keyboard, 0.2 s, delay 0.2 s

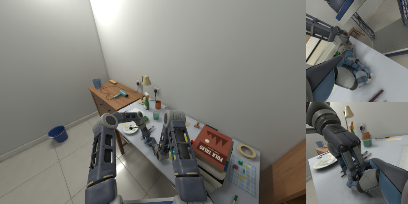R -57 779 550, -83 45 32, 37 1 93, 21, tips 13 22 105, 19 55 105, 5 56 105, -9 36 47. L -60 755 550, 0 100 0, -72 0 69, 16, tips 18 -25 104, 19 -54 106, 4 -53 104, -9 -37 47. Camera 794, 0 56 83, 100 0 0

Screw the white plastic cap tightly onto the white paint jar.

R> z2 thumb 0 -15 4 index 1 9 2 middle 0 8 1 L> r1 s1 q6 z2 thumb 4 13 4 index 0 -11 2 middle -1 -7 1
